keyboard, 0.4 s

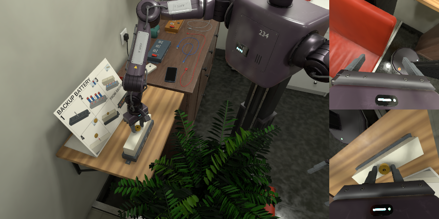R -124 914 719, 0 100 0, -72 0 -70, 41. L 562 819 379, -56 83 -4, -11 -3 99, 110. Base. Camera 1879, 1 74 68, 100 -1 0

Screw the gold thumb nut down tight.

R> d1 x40
